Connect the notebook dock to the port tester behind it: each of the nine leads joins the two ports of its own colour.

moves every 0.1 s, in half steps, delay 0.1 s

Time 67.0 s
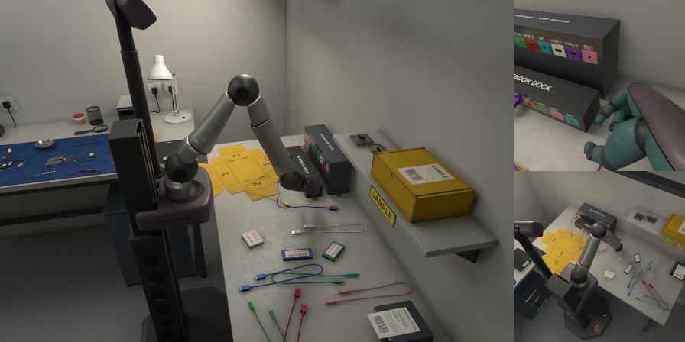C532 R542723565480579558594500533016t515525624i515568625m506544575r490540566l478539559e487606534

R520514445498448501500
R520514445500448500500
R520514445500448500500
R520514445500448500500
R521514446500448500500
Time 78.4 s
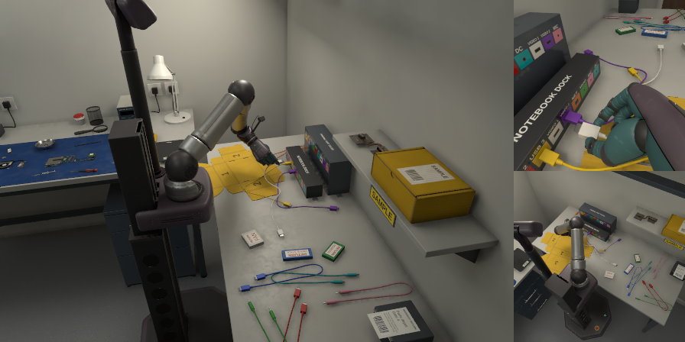C532 R517727627562577513523499403007t516531625i515562625m507545566r490542558l478540553e483628584

R537536511t501506498i501494498
R528524505t500506498
R516512501
hold
R502500499502500499500
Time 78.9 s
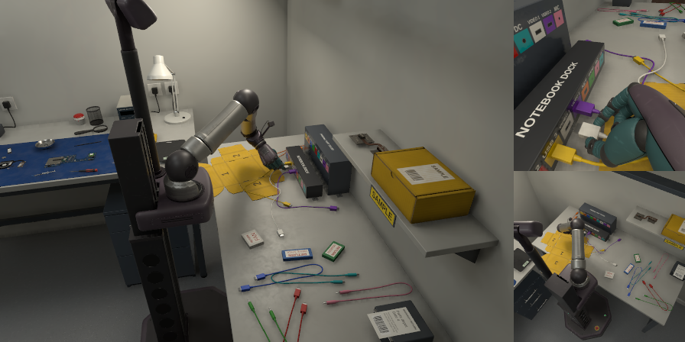C532 R524735629561579509517499401008t516531624i516562625m507545566r490542558l478540553e486637588

hold
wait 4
R499496496
hold
hold
hold
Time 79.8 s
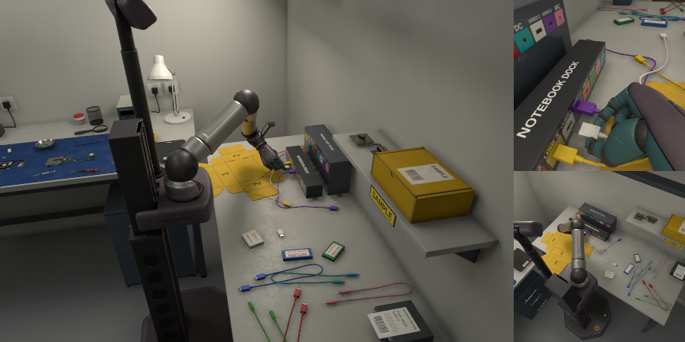C532 R525735629561579510517499401008t516531624i516562625m507545566r490542558l478540553e486637587

hold
R503498498502500503500
R509498499505500507500
R514498500
R516498501503500505500
R513498501502500503500
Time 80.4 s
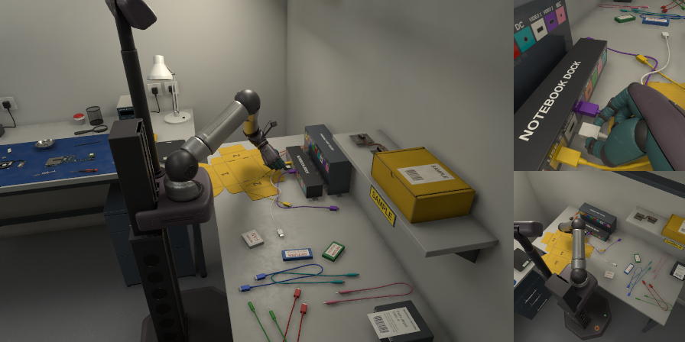C532 R526735629559580511517501401008t516531624i516562625m507545566r490542558l478540553e487636586

R510498500
hold
hold
Rt502507498i501493498
Rt502508498i501491498m500500499r500500499l501501500
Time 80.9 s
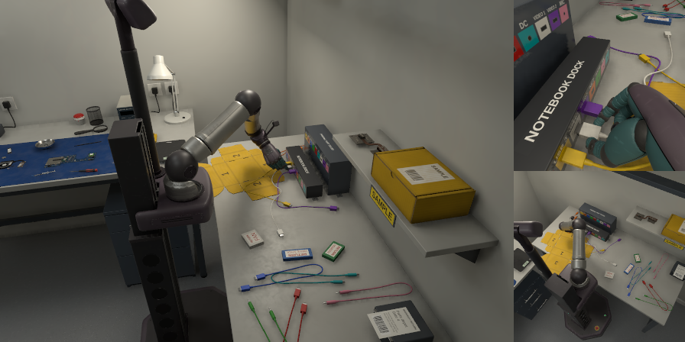C532 R528735630558581511516502401007t515531624i516562625m507545566r490542558l478540553e488637586

Rt502510498i501490498m500500498r500501498l501501499
Rt503511497i502489497
Rt503515496i503484495
Rt504525490i505474489
R502500499t504532486i506468484
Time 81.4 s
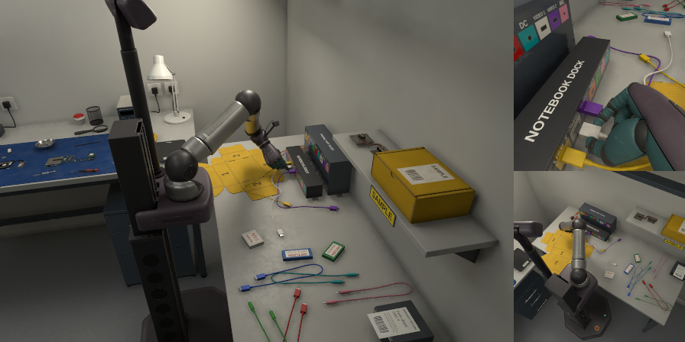C532 R528735630558581511516502401006t516532624i516561625m507545564r490543557l479541552e488637585

R503500498500502500500
R504500499m499500499l500500499
R504500499501504497500t505532486
R506500501r500500499
R507500500502504492500
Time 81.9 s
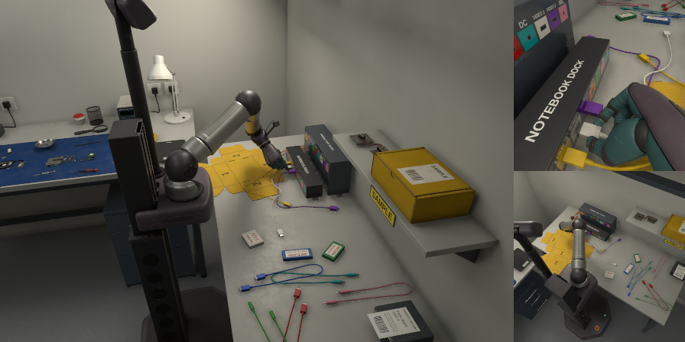C532 R528735630558581511515502401005t516533624i515561625m506545563r490543556l478541551e488637586

R507502500503504491500
R507504500503504486500
R507504500503502486500
R507504500503502483500
R507504500503502486500
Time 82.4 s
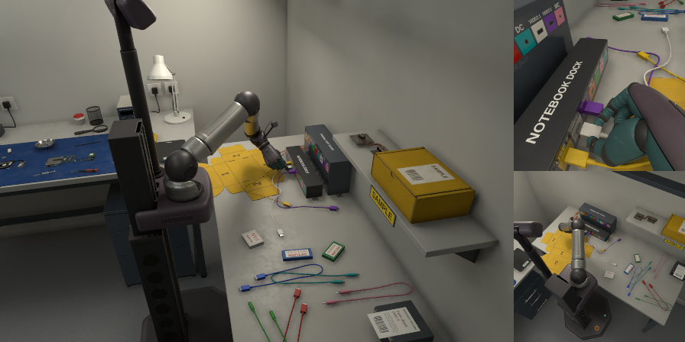C532 R528736630563577510513502401005t515533624i515561625m506545563r490543556l478541551e487639588

hold
hold
R508500502502500496500
hold
hold
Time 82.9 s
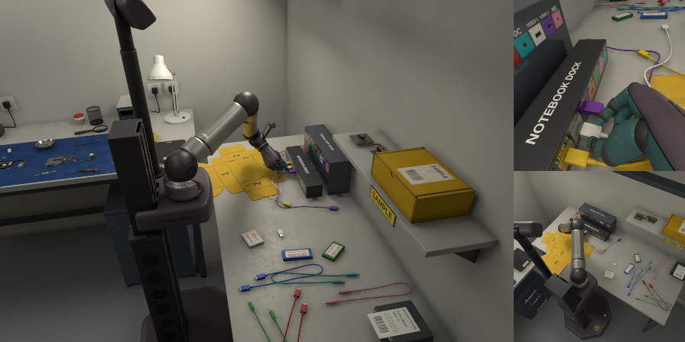C532 R528736630567573510512503401005t514533624i515561625m506545563r490543556l478541551e486640589

R509498499
hold
Rt508531486
R510498500500500500500
R510494500498500511500
R513490501496500522500
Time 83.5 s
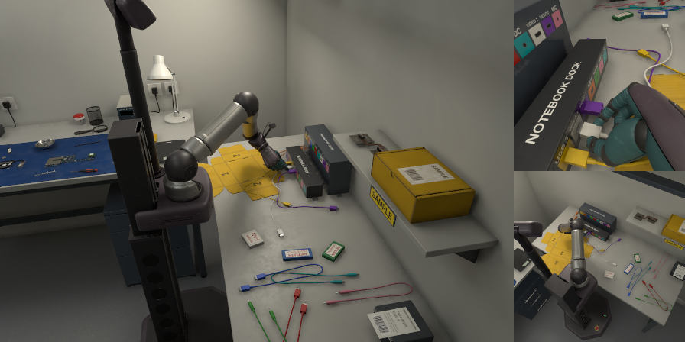C532 R528736630567573510512503401005t515533624i515561625m506545563r490543556l478541551e486640589

R514488500494500531500
R516486499495500535500
R517486500495500535500
R517488500495500535500
R514492500496500527500
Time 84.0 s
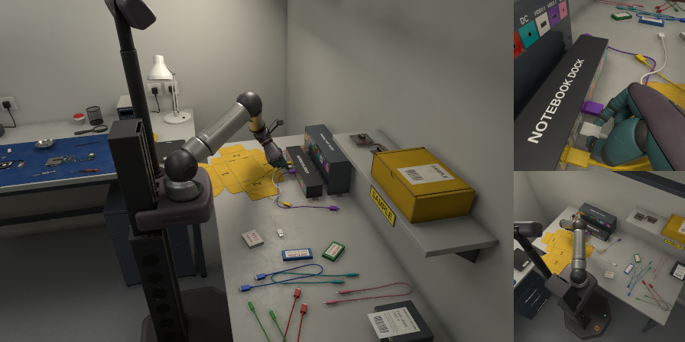C532 R529735630550586507512501401005t516533624i515561625m506545563r490543556l478541551e489639585

hold
hold
hold
hold
R506502498504500488500
R503506498505500475500
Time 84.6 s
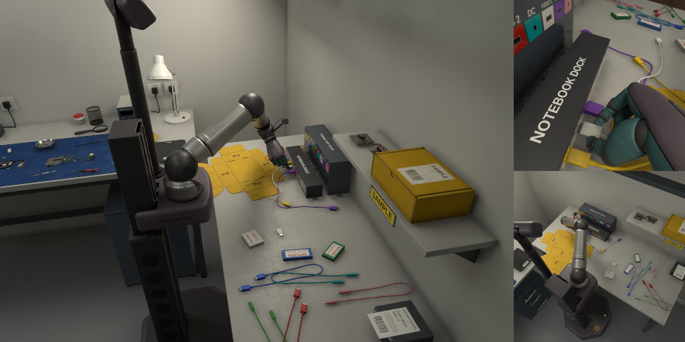C532 R529734631542591506512501401005t515533624i515561625m506545563r490543556l478541551e491639583

R502510496506498467500
R502512496506498462500
R502512496507500461500
R503512498507500461500
R503508498507500471500
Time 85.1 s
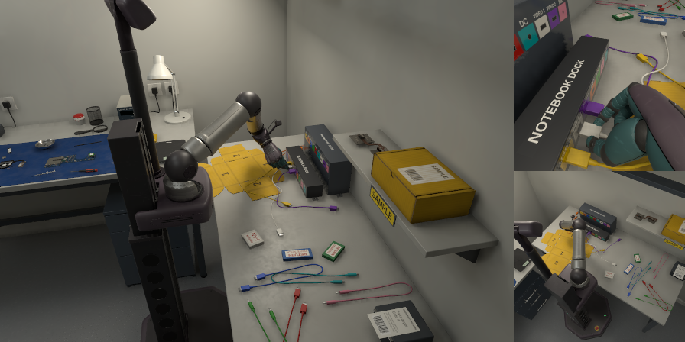C532 R529735630558581509513502401005t516533624i515561625m506545563r490543556l478541551e488638586

hold
hold
hold
R509500499
hold
R509500499500500500500
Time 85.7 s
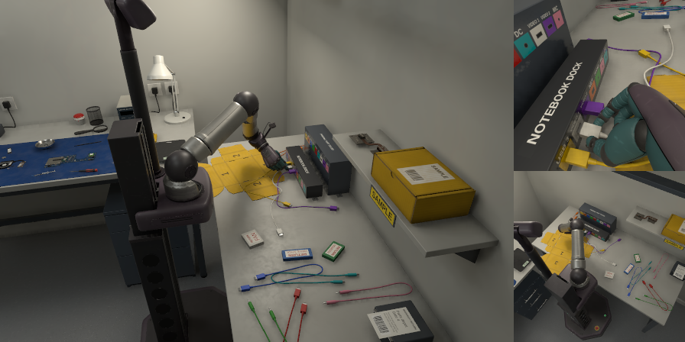C532 R528736630567573511513503401005t516533624i515561625m506545563r490543556l478541551e486639589

R511496498498500511500
R513492498496500522500
R514490500494500531500
R516488499495500535500
R517488500495500535500
R519488499495500535500
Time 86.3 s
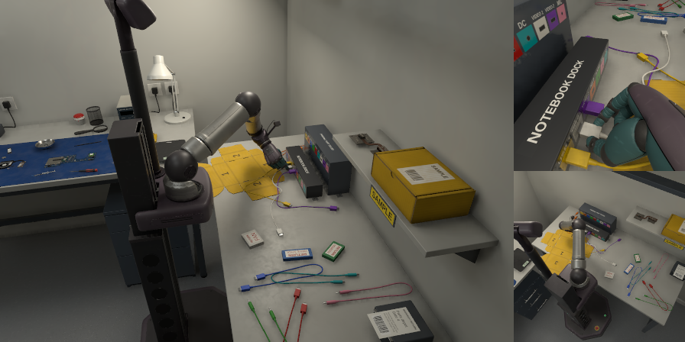C532 R529735630557582508513501401005t515533624i515561625m506545563r490543556l478541551e489639586

R516490499496500527500
hold
hold
hold
Rt509532486
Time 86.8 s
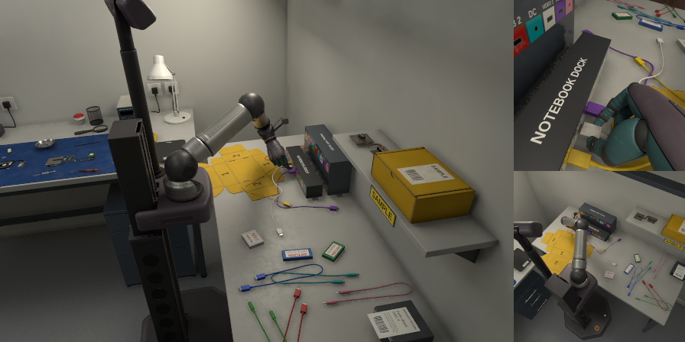C532 R529734630542591506513501401005t515533624i515561625m506545563r490543556l478541551e491639583

hold
R509502499502500496500
R508506497503502483500
R505510497505502468500
R502512496508500458500
R504514495508500456500
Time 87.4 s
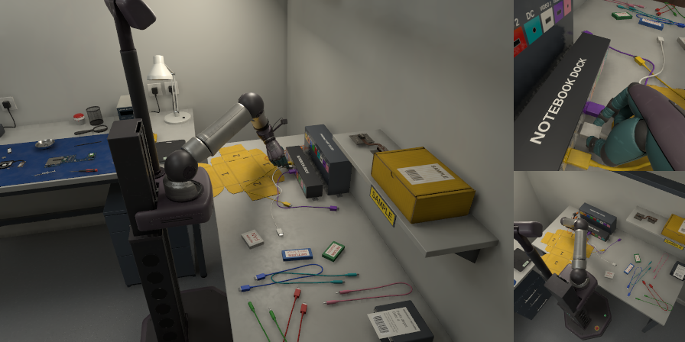C532 R529734630547588507512501401005t516533624i515561625m506545563r490543556l478541551e491639584

R507508495506500467500
hold
R511502498
hold
hold
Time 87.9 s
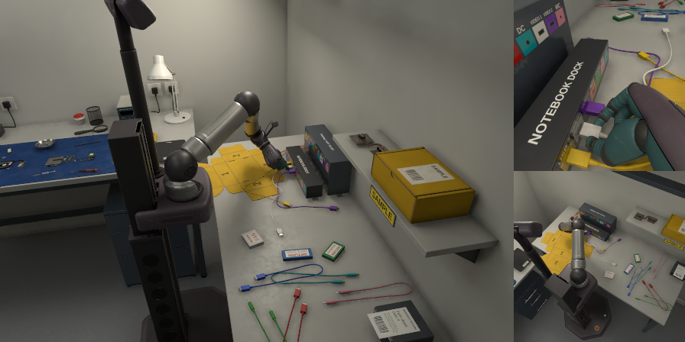C532 R529736630563577510513502401005t516533624i515561625m506545563r490543556l478541551e487639588

R508500497
R505500497
R502500496
R501500497
R501500497
R501500497
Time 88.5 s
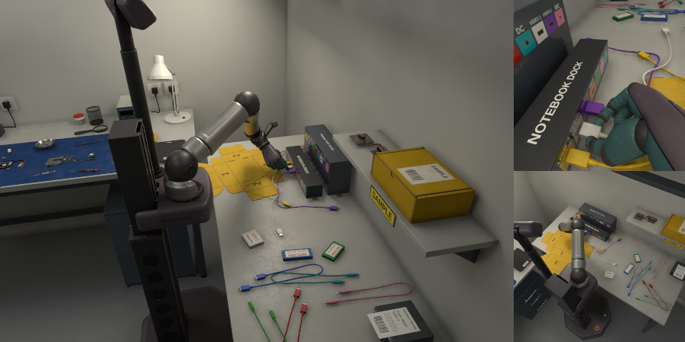C532 R528736630564577510513502401006t517532624i516561625m506545563r490543556l478541551e487639588

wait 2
R495500496t506527489i505474488
R488500494t506523491i504478491
R481500494t505520493i503481493
R478500493t504518494i502482493
R479498495t502517495i500483494
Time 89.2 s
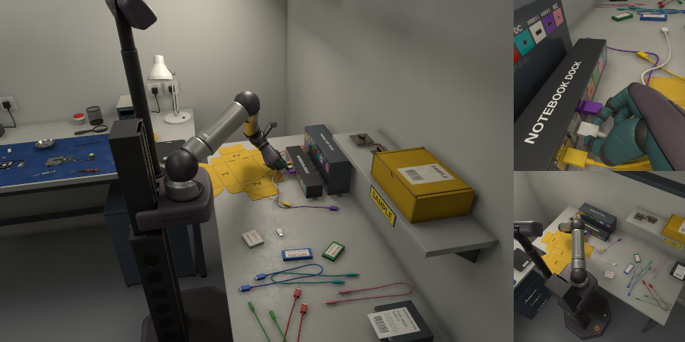C532 R527736630564576510513502401006t519532624i518561625m506545563r490543556l478541551e487638588

Rt501513496i502487496
Rt496507498i501493498
Rt495506498i501494498
Rm500500501r500500501l500500501
Rt498506499m500500502
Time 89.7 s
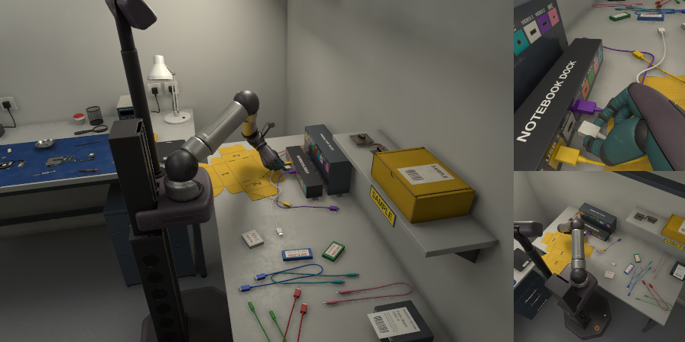C532 R525736630564576510513502401007t518531624i515562625m506545563r490543556l478541551e486638588

Rt500506499r500500502l500500502
R501496497496494505500m500500502
R503494498492488510500r500499501
R505492497489484512500
R505492497487482513500
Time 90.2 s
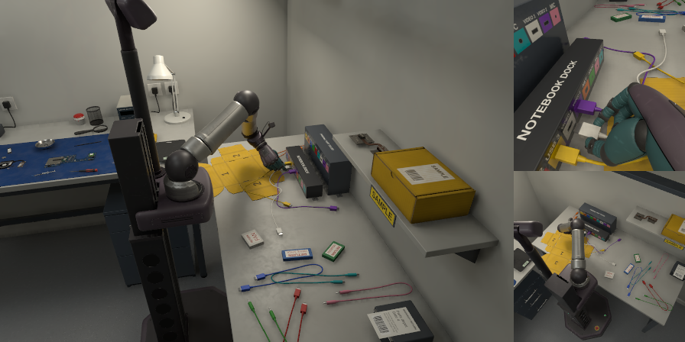C532 R525736630562578510515501401007t516531625i515562625m506544565r490542558l478541553e486638588

R503492498490486510500
hold
hold
hold
hold
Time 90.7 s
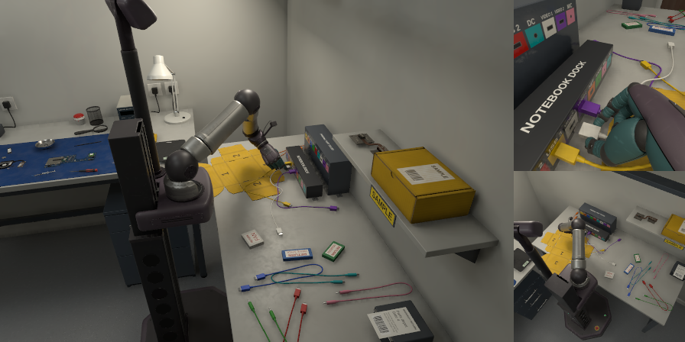C532 R526735630556582510523496403007t516531625i515562625m506544565r490542558l478541553e487636586

R501498497504506502500
R503498498509510503500
R506498498511512505500
R509500499509510503500
R510498500
R509500499
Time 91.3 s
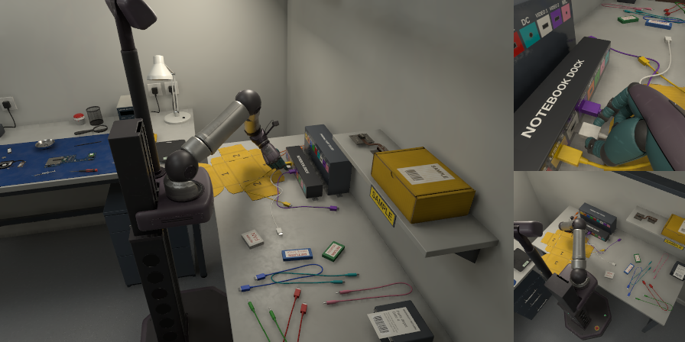C532 R527735630555583511518501402007t516531625i515562625m506544565r490542558l478541553e488636585

R506498498
R503498498
Rl501499500
Rt502508498i501492498
Rt502510497i501490497m500500499r500501499l500500499
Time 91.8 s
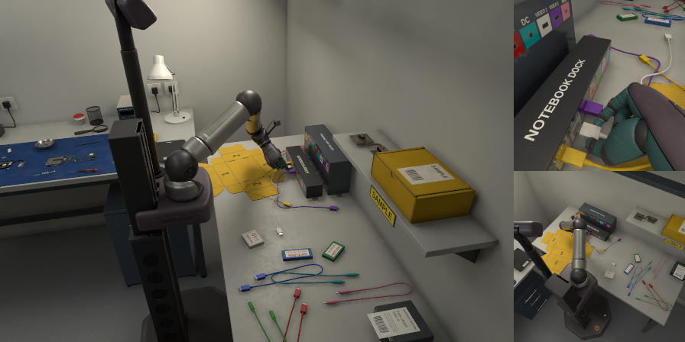C532 R528735630555583511517502401007t516531625i515562625m506544565r490542558l478541553e489637585

Rt502511497i501489497m500500498r499501498
Rt503515495i503485495m500500499l500501499
Rt504525491i505475490
R502498499t505532486i507468485
R503498498500502500500i507468484m500500499
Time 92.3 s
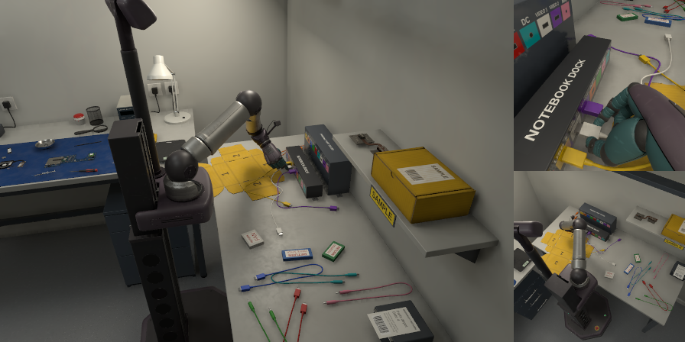C532 R528735630555583511517502401006t516532624i515561625m506544564r489543557l478542552e489637585

R504500499t505532485
R506500501502504499500m500501499l500500499
R507500500502504496500
R507500500503504493500
R507502500500504490500
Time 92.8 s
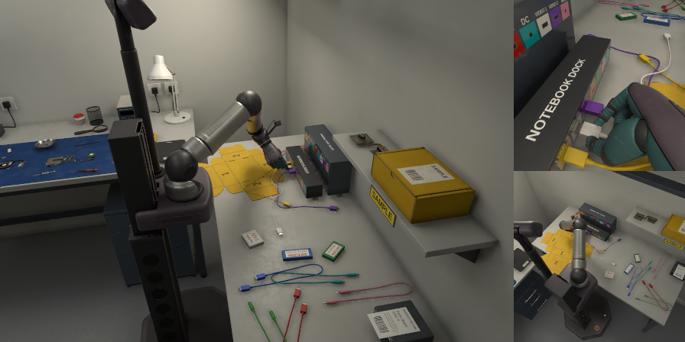C532 R528735630555583510515502401005t516533624i515561625m506545563r489543556l478542551e489637585

R507504500501502487500
R507504500501502484500
R507504500504502485500
R507504500504502485500
hold
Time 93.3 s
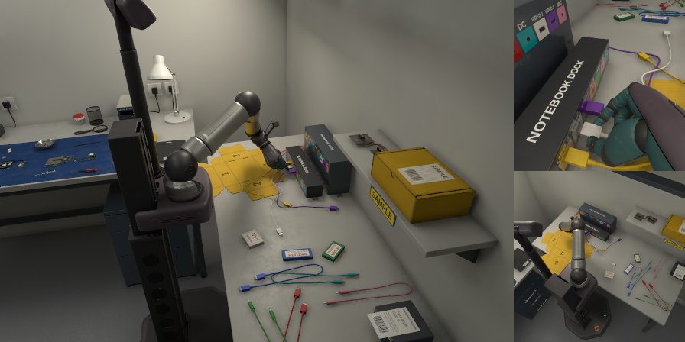C532 R528736630561578510514502401005t515533624i515561625m506545563r489543556l478542551e487639587

hold
hold
hold
R510496500500500510500
R513492501498500521500
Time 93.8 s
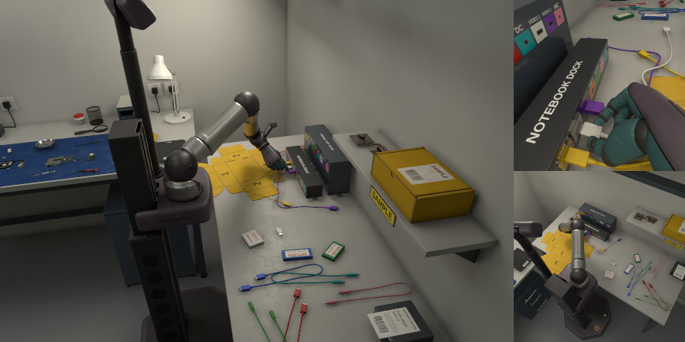C532 R528736630564576510513502401005t515533624i515561625m506545563r489543556l478542551e487639588

R514488500495500532500
R514486500493500536500
R516486501494498538500
R516488501495498535500
R513492501496498527500
